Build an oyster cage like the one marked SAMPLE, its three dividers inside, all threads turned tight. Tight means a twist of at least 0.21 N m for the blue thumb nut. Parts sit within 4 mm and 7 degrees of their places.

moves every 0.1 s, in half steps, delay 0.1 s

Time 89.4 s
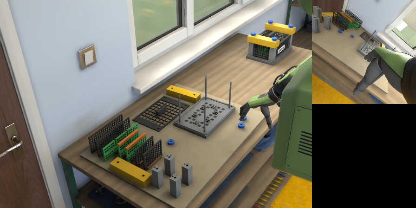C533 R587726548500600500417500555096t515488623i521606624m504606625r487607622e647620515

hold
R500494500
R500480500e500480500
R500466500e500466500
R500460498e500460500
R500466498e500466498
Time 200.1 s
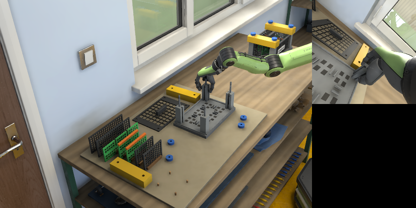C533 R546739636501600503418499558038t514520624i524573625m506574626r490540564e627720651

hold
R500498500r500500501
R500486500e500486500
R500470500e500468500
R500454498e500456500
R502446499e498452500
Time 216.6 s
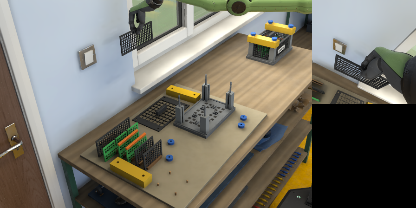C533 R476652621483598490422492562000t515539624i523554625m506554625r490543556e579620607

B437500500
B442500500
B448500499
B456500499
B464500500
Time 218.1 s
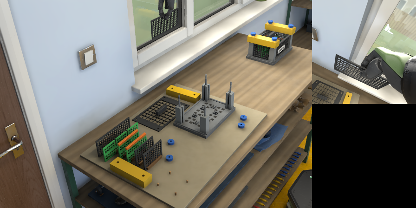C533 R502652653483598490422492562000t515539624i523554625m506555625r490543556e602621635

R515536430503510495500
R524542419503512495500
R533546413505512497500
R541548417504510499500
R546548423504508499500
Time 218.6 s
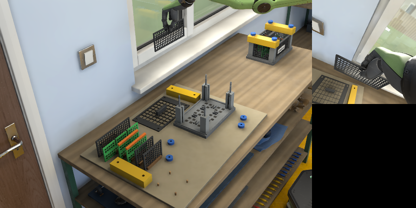C533 R507663633485599495428492569000t515539624i523554625m506554625r490543556e604638631

R551548424502506500500
R555546427502504500500
R560546430502500500500
R563546435502498500500
R566546440501496502500
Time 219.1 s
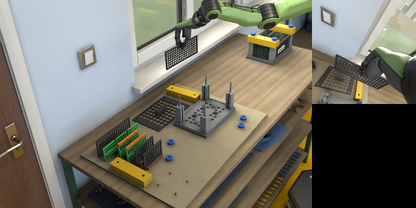C533 R521675614484599499431490571000t515539624i523554625m506554625r490543556e611654631

R569546443500494502500
R573544446500494500500t502513495i499493497m499493496
R576542449498492500500
R577542453498490500500
R574538458496490499500
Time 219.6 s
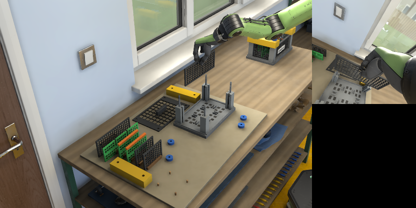C533 R541687601482598497427489567000t515539624i524554625m506554625r490543556e620667635

R566532465496490499500m500495498
R554524472496492499500
R538518480497494497500
R520510486
hold
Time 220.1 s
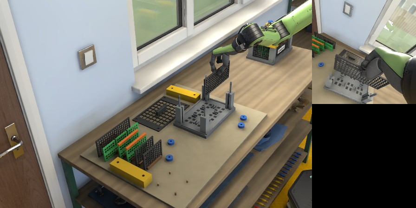C533 R555694594483598493422491562000t515539624i524554625m506554625r490543556e626674637

R500500498
hold
Rm499494497
R500508500e500508502
R500518500e500520502
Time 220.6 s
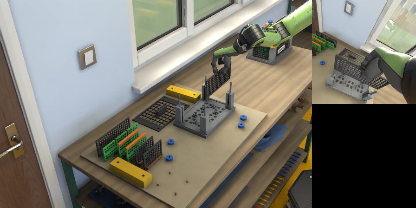C533 R555695593483598493422491562000t515539624i524554625m506554625r490543556e626674637

R500524500e500526502
R500514500e500518502
hold
hold
hold
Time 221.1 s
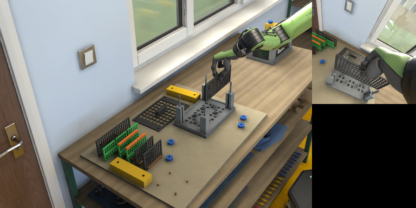C533 R555698593483598493422491562000t515539624i524554625m505554625r490543556e626677637

hold
hold
R500508500e500508500
R500522498e500522500
R500538498e502536500
R500548500e503544503
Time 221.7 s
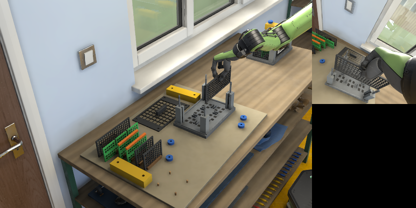C533 R555702593483598493422491562000t515539624i524554625m505554625r490543556e626681637

R500548500e503546503
R500546500e501544502
R502538499e500542500
R502526499e496536499
hold
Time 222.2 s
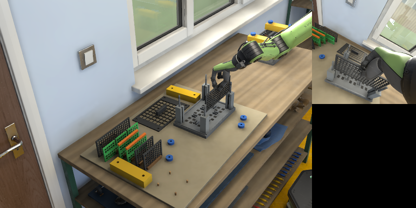C533 R555713593484598493422491562000t515539624i524554625m505554625r490543556e626692637

hold
hold
hold
R500500500
R500500500
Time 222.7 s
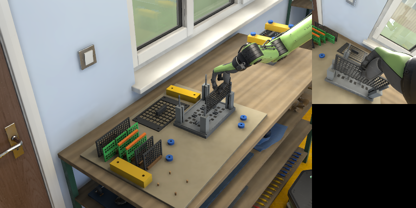C533 R555714593483598493422491562000t515539624i524554625m505554625r490543556e626693637

hold
R502498500502498500500
R503498503
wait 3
R500502500t501513496
hold
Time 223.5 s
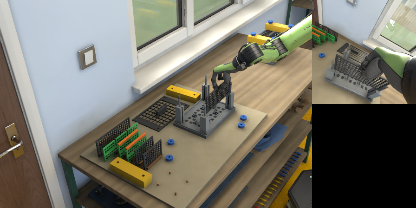C533 R555714593483598494422491562000t515539624i524554625m505554625r490543556e626693638

R500504500
R500506500e498508500
R500508498e498512500
R500506498e498510500
R500506500e500508500
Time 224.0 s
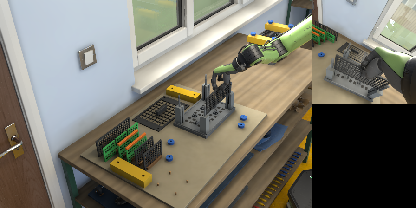C533 R555715593483598494422491562000t515539624i524554625m505554625r490543556e626695637

R502506500e500508500
R502506500
R500504500
hold
hold
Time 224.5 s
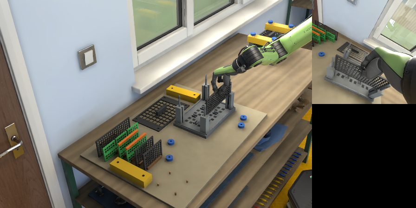C533 R555717593483598494422491562000t515539624i524554625m505554625r490543556e626696638

hold
R502502500e500506500
R500514500e500518500
R500532500e500532500
R500546498e502542500
R500556498e504548501
